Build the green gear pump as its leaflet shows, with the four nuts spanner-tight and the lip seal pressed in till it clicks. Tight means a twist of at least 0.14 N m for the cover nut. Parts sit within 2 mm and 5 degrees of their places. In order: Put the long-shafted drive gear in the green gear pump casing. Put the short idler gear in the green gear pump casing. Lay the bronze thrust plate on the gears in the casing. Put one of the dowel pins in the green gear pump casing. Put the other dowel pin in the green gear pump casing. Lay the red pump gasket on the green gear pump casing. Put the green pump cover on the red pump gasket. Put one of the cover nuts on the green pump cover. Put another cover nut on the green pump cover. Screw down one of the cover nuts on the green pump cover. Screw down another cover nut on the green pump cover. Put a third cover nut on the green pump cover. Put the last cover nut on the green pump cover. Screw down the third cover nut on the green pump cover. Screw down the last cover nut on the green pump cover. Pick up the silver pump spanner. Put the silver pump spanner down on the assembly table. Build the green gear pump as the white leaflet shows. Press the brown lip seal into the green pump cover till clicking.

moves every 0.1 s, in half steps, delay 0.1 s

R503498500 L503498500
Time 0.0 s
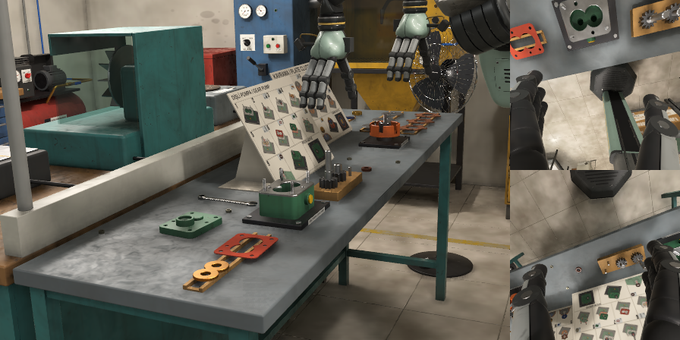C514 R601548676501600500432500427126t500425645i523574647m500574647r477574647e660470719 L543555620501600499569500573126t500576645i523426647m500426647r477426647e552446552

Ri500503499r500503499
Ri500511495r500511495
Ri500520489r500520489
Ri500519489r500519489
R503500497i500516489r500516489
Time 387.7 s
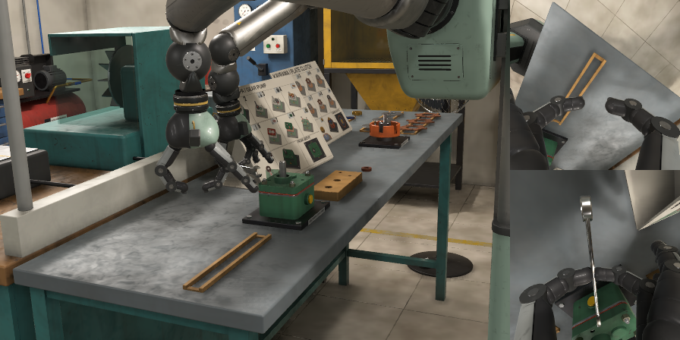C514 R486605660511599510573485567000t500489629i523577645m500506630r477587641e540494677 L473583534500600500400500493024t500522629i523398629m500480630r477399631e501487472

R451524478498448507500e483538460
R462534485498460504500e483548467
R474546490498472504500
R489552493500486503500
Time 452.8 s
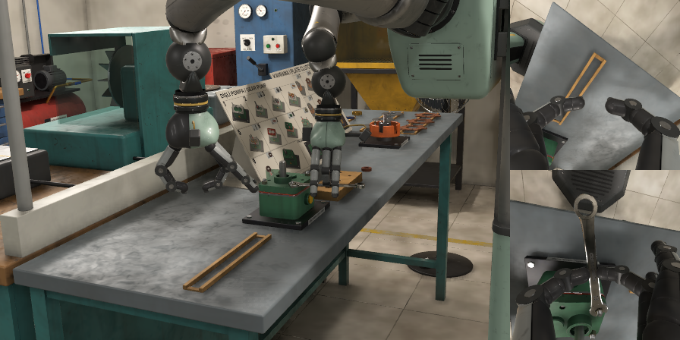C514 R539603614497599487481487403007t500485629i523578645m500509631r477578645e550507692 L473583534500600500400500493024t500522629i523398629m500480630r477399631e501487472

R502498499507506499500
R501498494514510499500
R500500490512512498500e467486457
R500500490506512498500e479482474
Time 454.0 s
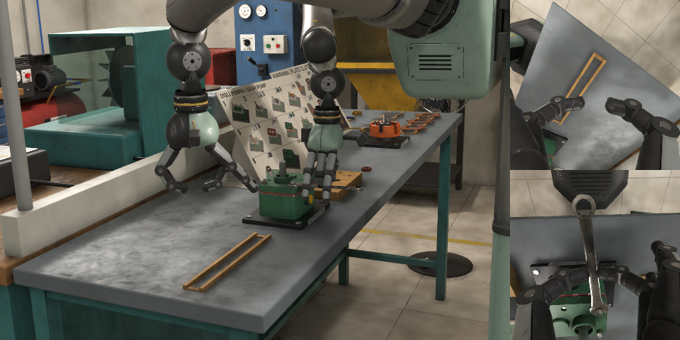C514 R538603610498600495462495408007t500484629i523578645m500509631r477578645e542503681 L473583534500600500400500493024t500522629i523398629m500480630r477399631e501487472

R502498496500506500500
R498498491500514500500
R498500488501516502500
R497500490501514502500
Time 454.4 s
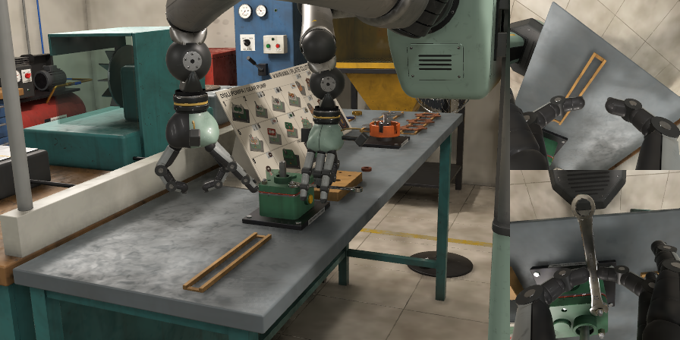C514 R538603609497600496456495410007t500484629i523578645m500509631r477578645e542503680 L473583534500600500400500493024t500522629i523398629m500480630r477399631e501487472

R499498493500510500500
hold
hold
R499500496498504501500
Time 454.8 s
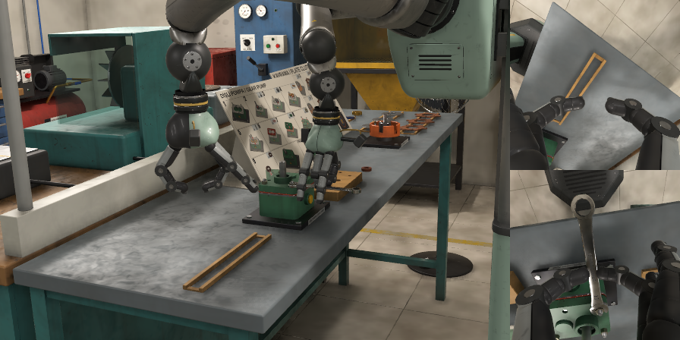C514 R537603608497600496451495413007t500484629i523578645m500509631r477578645e541503679 L473583534500600500400500493024t500522629i523398629m500480630r477399631e501487472

R499500493498510501500
R498498491500512500500
R497498490500512500500
R497498490500512500500
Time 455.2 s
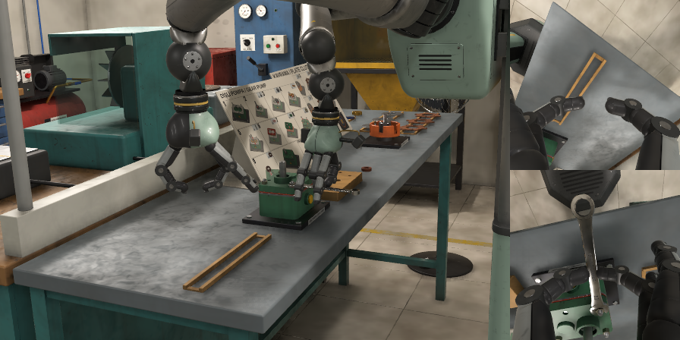C514 R537603607497600496446495416007t500484629i523578645m500509631r477578645e540504678 L473583534500600500400500493024t500522629i523398629m500480630r477399631e501487472

R496498493500512500500
R499498496500508500500
hold
hold
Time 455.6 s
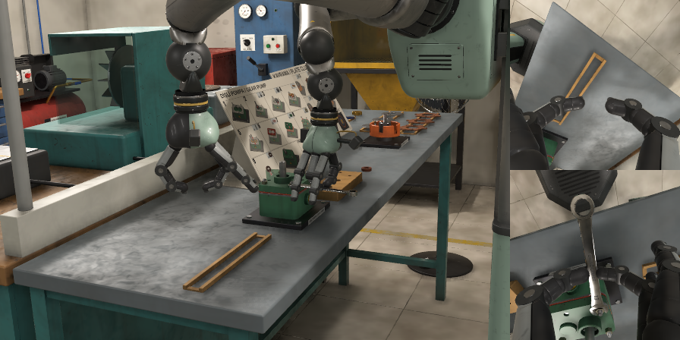C514 R536603606497600496440495420007t500484630i523578645m500509631r477578645e540504676 L473583534500600500400500493024t500522629i523398629m500480630r477399631e501487472

R504500502498492501500
R508500506498486501500
R508498506501490502500
hold
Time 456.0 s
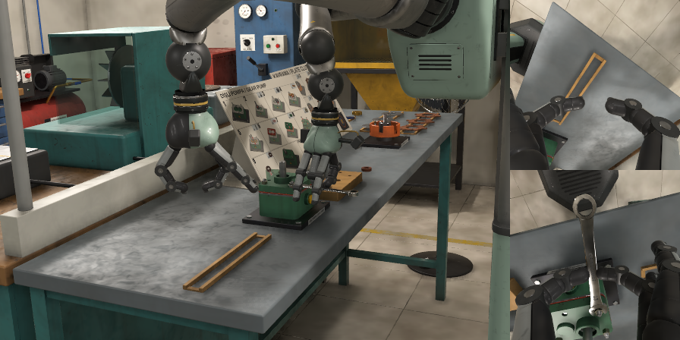C514 R536604607497600496445494417007t500484629i523578645m500509631r477578645e540505678 L473583534500600500400500493024t500522629i523398629m500480630r477399631e501487472

hold
hold
R510498500
R517498496e496494498
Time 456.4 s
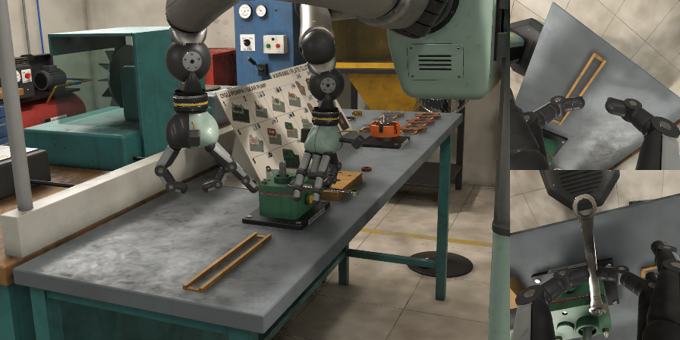C514 R537603607496600496445495416007t500484629i523578645m500509631r477578645e540504677 L473583534500600500400500493024t500522629i523398629m500480630r477399631e501487472

R522498495
R519498495500500500500
R519498495e496496493
R517498496e495488491
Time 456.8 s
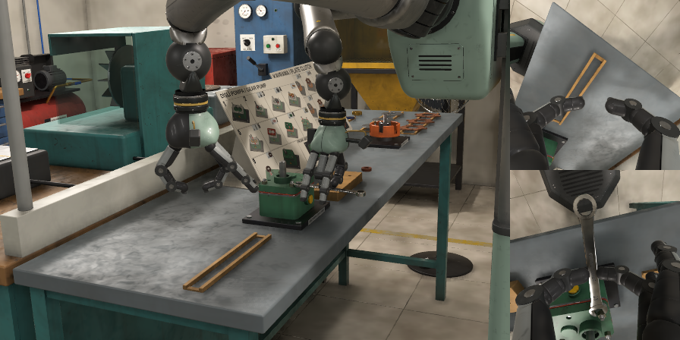C514 R540603605496600496445495416007t500484629i523578645m500509631r477578645e539504676 L473583534500600500400500493024t500522629i523398629m500480630r477399631e501487472

R513498497e496492493
Re497494500
Rt500507496m500493496
hold
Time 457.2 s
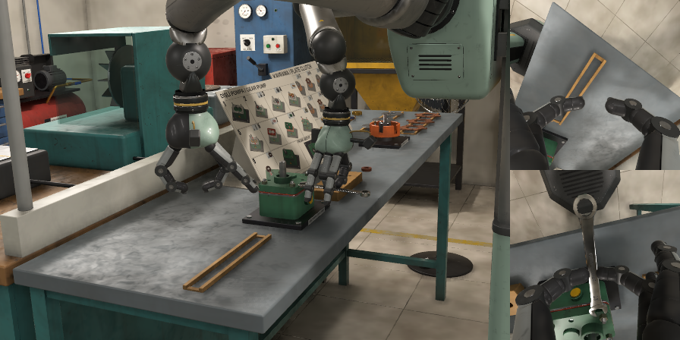C514 R542603605496600496445495416007t500484629i523578645m500509631r477578645e538502674 L473583534500600500400500493024t500522629i523398629m500480630r477399631e501487472

R504492502
R503464500
R503432500
R503412500e508408504
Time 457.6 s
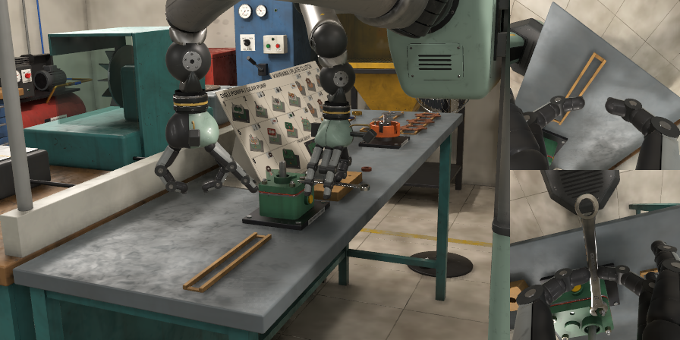C514 R542600605496600496445495416007t500485629i523578645m500510632r477578645e539500675 L473583534500600500400500493024t500522629i523398629m500480630r477399631e501487472

R503412500e513400500
R502444499e510442500
Re504486505
R501498502t500505497m500491494
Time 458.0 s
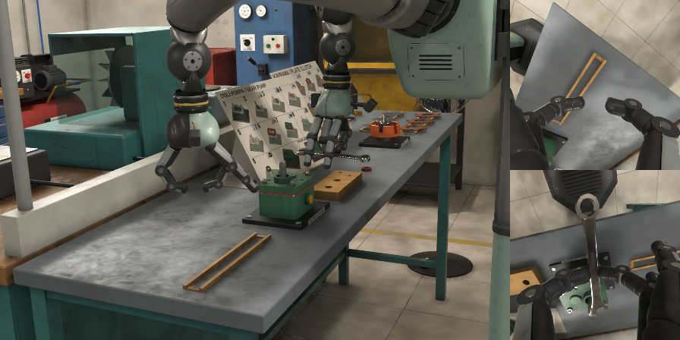C514 R543584605496600496446495416007t500486629i523578645m500510632r477578645e541483675 L473583534500600500400500493024t500522629i523398629m500480630r477399631e501487472

hold
B501501500
B504507500
R503498500 B510515499
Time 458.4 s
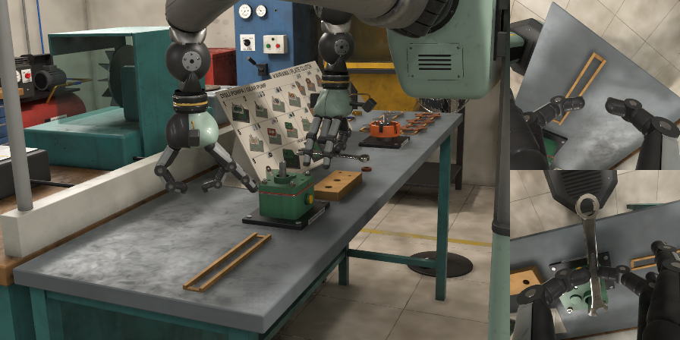C514 R542584605497600496445495416007t500486629i523578645m500510632r477578645e541483675 L473583534500600500400500493024t500522629i523398629m500480630r477399631e501487472

B512518499
B508512500
hold
hold
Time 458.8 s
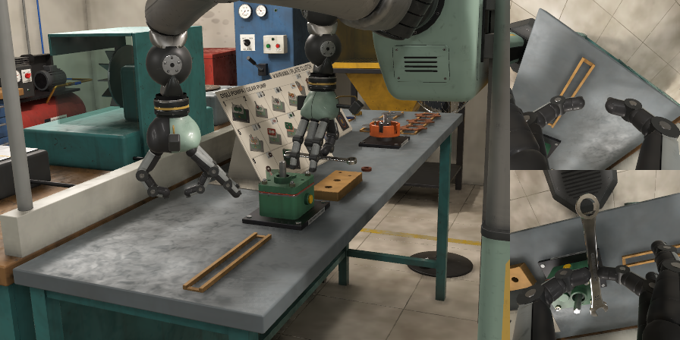C514 R535584601497600497445496416007t500486629i523578645m500510632r477578645e535483671 L465584530501600500400501493024t500522629i523398629m500480630r477399631e495487469

hold
hold
hold
hold
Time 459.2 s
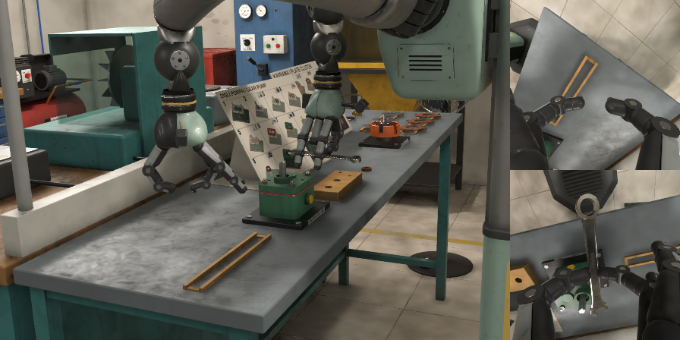C514 R537584602496600496445495416007t500486629i523578645m500510632r477578645e535483672 L468582532500600500400500493024t500522629i523398629m500480630r477399631e495487469

hold
hold
Rt500504498m500490494
hold
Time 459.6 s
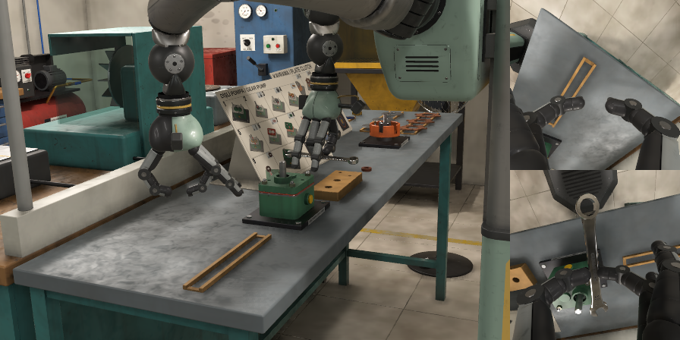C514 R536584601497600497445495416007t500486629i523578645m500510632r477578645e535483671 L466583531500600500400500493024t500522629i523398629m500480630r477399631e495487468

R500474503500496500500
R494442505500490500500
R482444520500470500500 L502500499
R471466537498446501500
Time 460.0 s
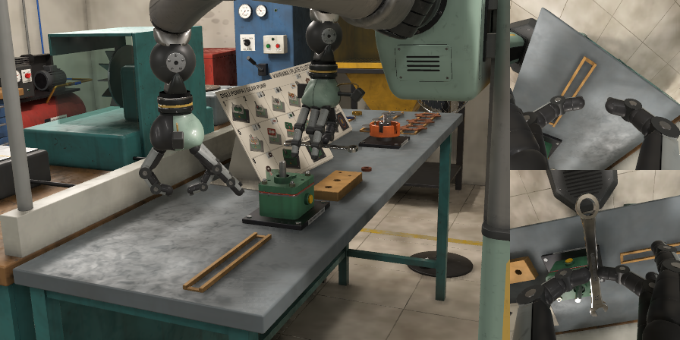C514 R535576602497600496451495413007t500486629i523578645m500510632r477578645e537479673 L466583531500600500400500493024t500522629i523398629m500480630r477399631e495487468

R463490546497434500500
R460508548497432500500e528502541
R460516548497430500500
R460516546498430501500
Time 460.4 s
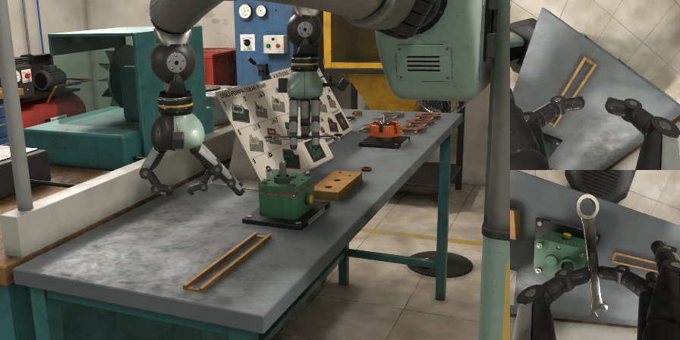C514 R526575612499600493498493400007t500486629i523578645m500510632r477578645e544477683 L467583531500600500400500493024t500522629i523398629m500480630r477399631e495487468

R460516546498430501500
R460516546500428500500m500490493
R460516546500430500500e503498503
R458516547499430498500e499492496
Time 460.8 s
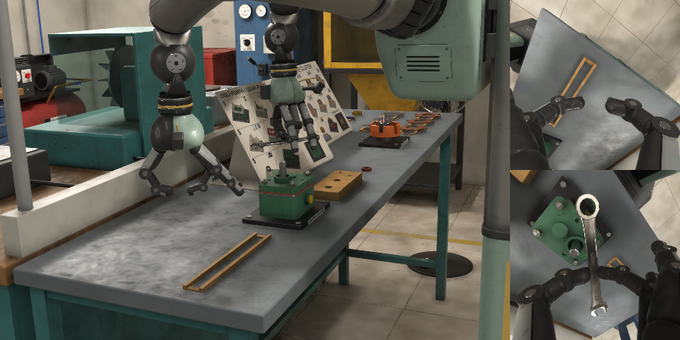C514 R517579622504600492549491413007t500486629i523578645m500510632r477578645e547478687 L467583531500600500400500493024t500522629i523398629m500480630r477399631e495487468

R458514547499430498500e495492491
R460516546499428498500e489492483
R460516546499430498500
R458516547499430498500
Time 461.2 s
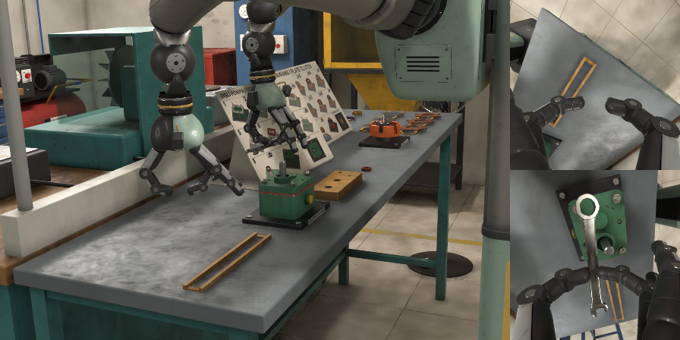C514 R507583632510599494586489450007t500486629i523578645m500510632r477578645e546477685 L467583531500600500400500493024t500522629i523398629m500480630r477399631e495487468

R460514546500430500500
R460514546500430500500
R461516544502430499500
R460516546502428499500e475506466
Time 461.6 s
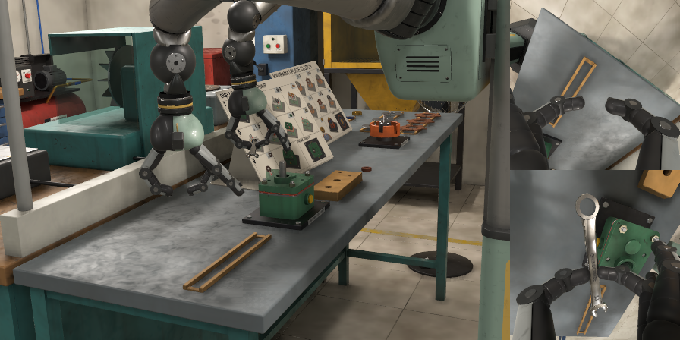C514 R497587642513599499599487500007t500485629i523578645m500510632r477578645e542476680 L467583531500600500400500493024t500522629i523398629m500480630r477399631e495487468

R460516546502428499500e477526478
R461516544500430497500e478534482
R461522547502430499500e477534478
R460530546502430499500e480538482
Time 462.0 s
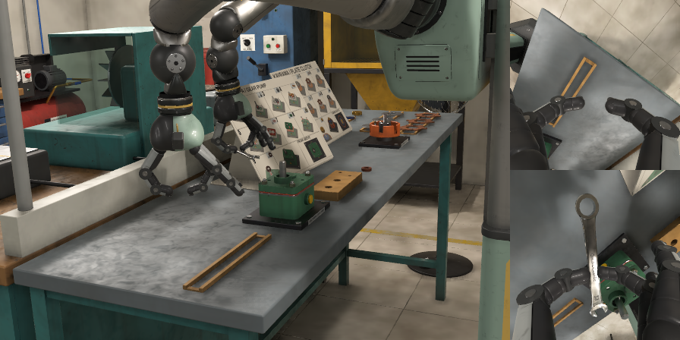C514 R489590650513599505588486545007t500485629i523578645m500510632r477578645e538479675 L467583531500600500400500493024t500522629i523398629m500480630r477399631e495487468

R466544541504438499500e479554484
R472558533503446500500e481564487
R482566525502460499500e487570493
R490564519501474502500e490562488
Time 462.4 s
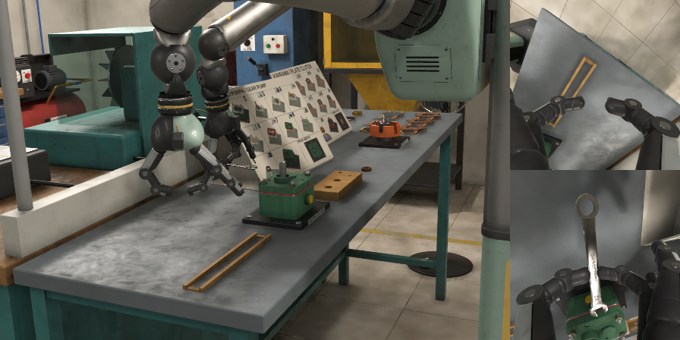C514 R480602660510599513555484582007t500485629i523578645m500510632r477578645e534490672 L467583531500600500400500493024t500522629i523398629m500480630r477399631e495487468

R496562511501484502500t500504498m500489492e491560489 Le497496505
R499560506501492502500e491560489
R500556503e493554485
R504554502
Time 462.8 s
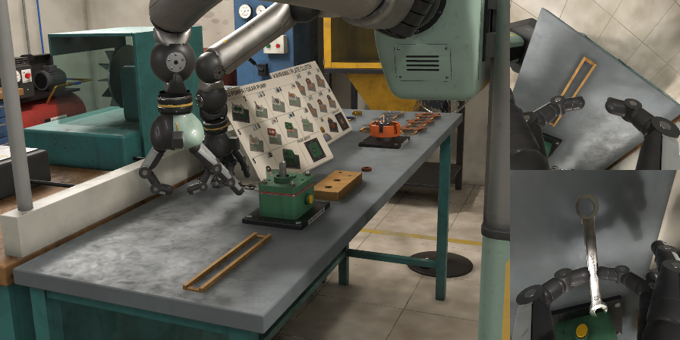C514 R478616662508599514546483587007t500485629i523578645m500510631r477578645e532502671 L467583531500600500400500493024t500522629i523398629m500480630r477399631e495487468

R503534500
R503512500
R504500499500498500500
hold
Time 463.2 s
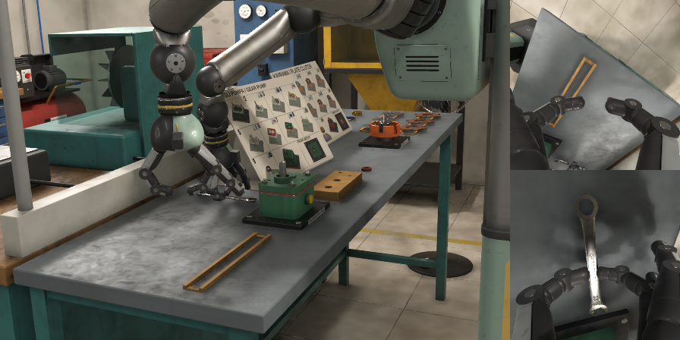C514 R478623662508599514546484587007t500485629i523578645m500509631r477578645e532509669 L467583531500600500400500493024t500522629i523398629m500480630r477399631e495487468

Rm500490493
R501500502t500504498m500491494
R501504502
R503506500
R503506500t500504499m500492495
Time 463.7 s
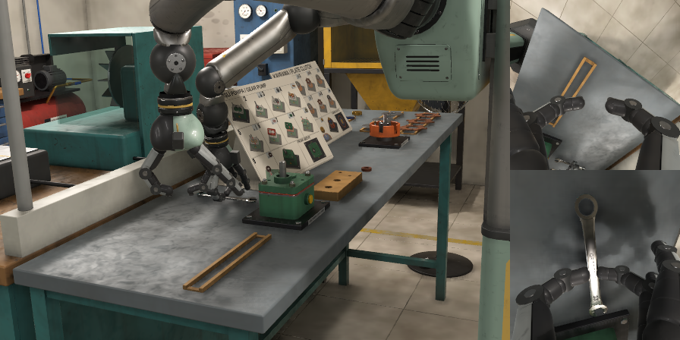C514 R478623662508599514546483587007t500485629i523578645m500509631r477578645e532509668 L467583531500600500400500493024t500522629i523398629m500480630r477399631e495487468

R503506500i500501499r500501500
R503508500
R503508500i500502499r500502499e501520494
R503510500t500504498i500502499e501524494
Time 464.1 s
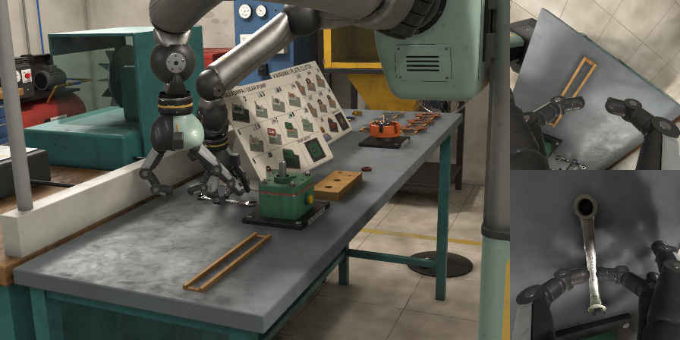C514 R478625662508599514546483587007t500484630i523578645m500509631r477579645e531511668 L467583531500600500400500493024t500522629i523398629m500480630r477399631e495487468

Re501518494
R503498500
hold
Ri500501500r500501499
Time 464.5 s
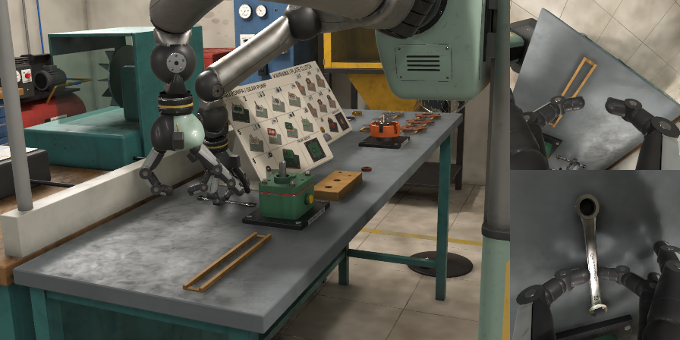C514 R478625661508599514546484588007t500485629i523580644m500510631r477580644e532513668 L467583531500600500400500493024t500522629i523398629m500480630r477399631e495487468

hold
hold
hold
R504500502496500501500t500502499m500494496
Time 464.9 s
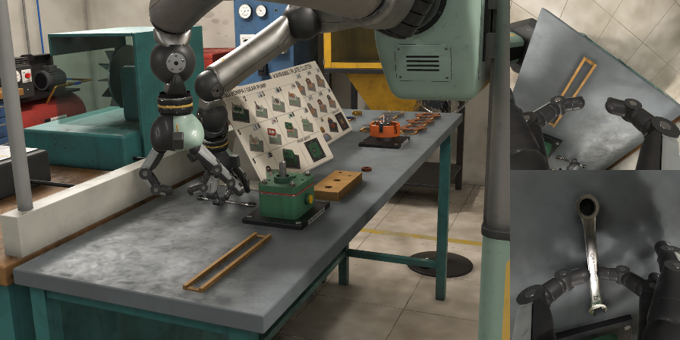C514 R477625661508599514546484587007t500485629i523581644m500510631r477581643e532513668 L467583531500600500400500493024t500522629i523398629m500480630r477399631e495487468

R504500502493500504500t500501500m500498499
R504500502493500504500t500499500m500501500
R504498502493500504500
R506484501494500502500t500498500m500501500
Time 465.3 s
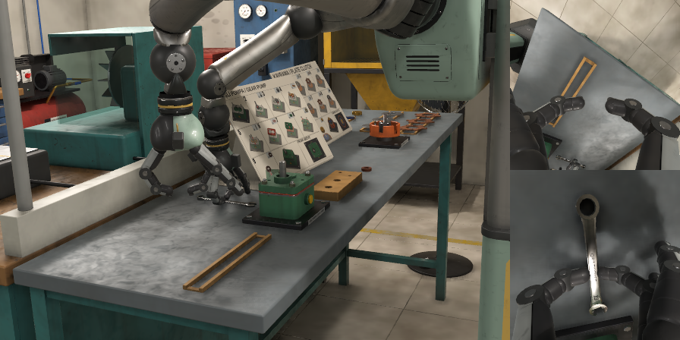C514 R478625661506599510546489588008t500485629i523581644m500510631r477581643e533513671 L467583531500600500400500493024t500522629i523398629m500480630r477399631e495487468

R504464502497500503500m500502500
R501442502497500503500t500497500i500507496m500505500r500507497
R503426500t500494500i500514492m500508500r500514492
R504420499t500491501i500513492m500510500r500515490
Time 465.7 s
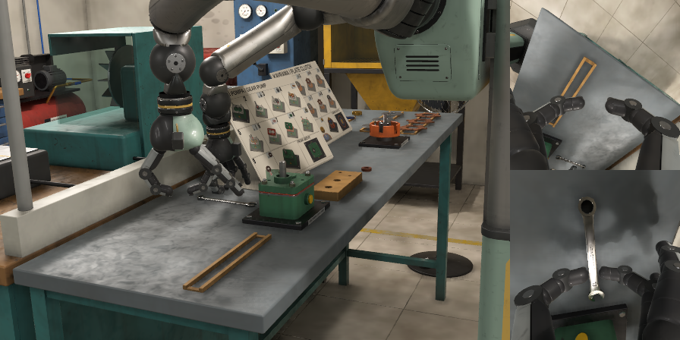C514 R478617662504600507546492588014t500482629i523585642m500514631r477585641e536508676 L467583531500600500400500493024t500522629i523398629m500480630r477399631e495487468

R503418500t500489500i500511492m500511499r500512491
R508420504t500490499m500510499r500508494e508444509
R515420509t500494499e513444513
R532426520500502500500i500505496r500503497e529452533
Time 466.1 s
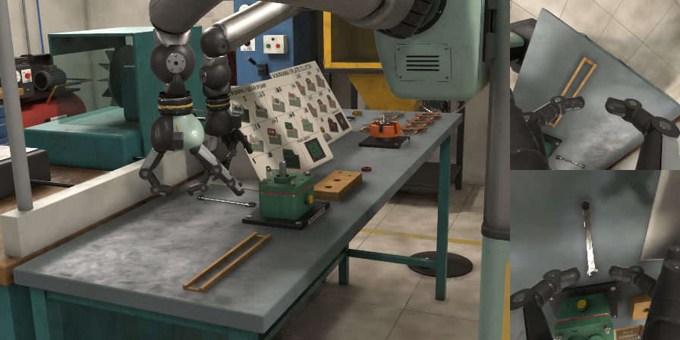C514 R479599662504600507546492588036t500472629i523595636m500526630r477600631e538496680 L467583531500600500400500493024t500522629i523398629m500480630r477399631e495487468

R552440532497504500500t500499500i500504497
R572466547497504500500i500504497r500502499
R585494554497504500500i500504496
R589512559498504501500i500504496
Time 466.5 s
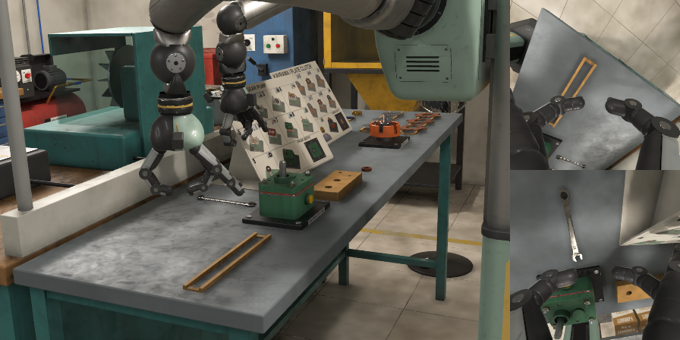C514 R491589670504600506548493587040t500470628i523599633m500528630r477603629e548487691 L467583531500600500400500493024t500522629i523398629m500480630r477399631e495487468

R590522556498504501500
R590526556497504500500
R591528558497504500500
R594528558497504500500
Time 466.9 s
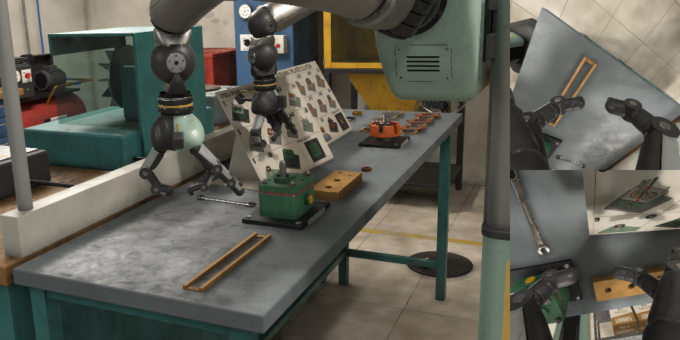C514 R507593681503600505551494586040t500470629i523598633m500528630r477603629e566488705 L467583531500600500400500493024t500522629i523398629m500480630r477399631e495487468

R592526556498504501500
R592528559498504501500e590512535
R591526558498504501500e590512528
R591526558498504501500e596532523
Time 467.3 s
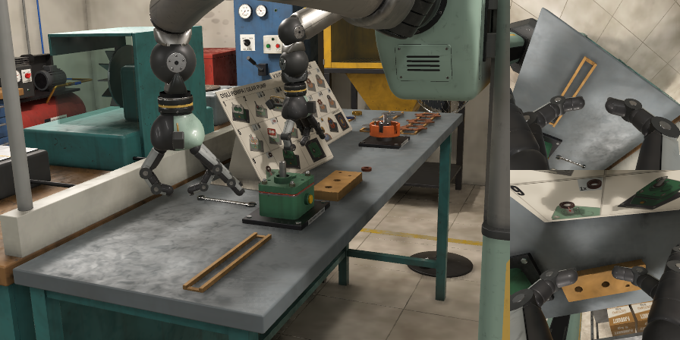C514 R529600696502600503554496584040t500470629i523598633m500528630r477603629e586492715 L467583531500600500400500493024t500522629i523398629m500480630r477399631e495487468

R592526559498504501500e602534518
R594528558498504501500e597528509
R590526556498504501500e595530503
R592526556500506500500e594530498
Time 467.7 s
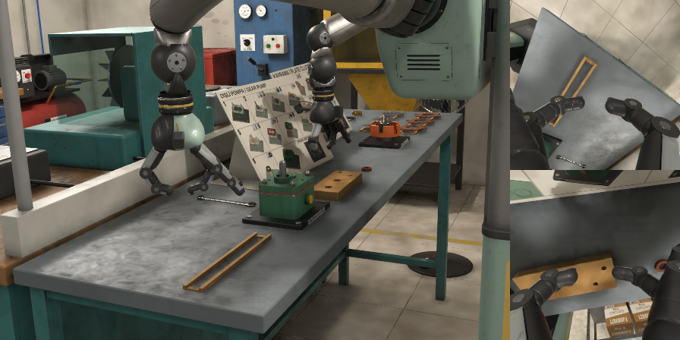C514 R549606709501600502556498583040t500470629i523598633m500528630r477603629e609497719 L467583531500600500400500493024t500522629i523398629m500480630r477399631e495487468

R590524556500506500500
R590526556498504501500
R588526554498504501500
R591526555498504501500
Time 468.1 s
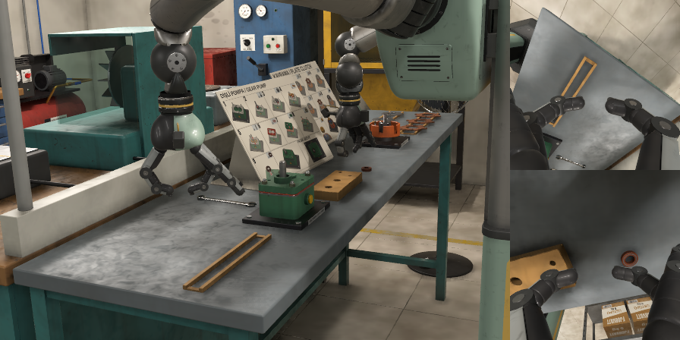C514 R568612722501600500559499581040t500470629i523598633m500528630r477603629e630503717 L467583531500600500400500493024t500522629i523398629m500480630r477399631e495487468

R585524554498504501500
R552512532
R518502509
hold
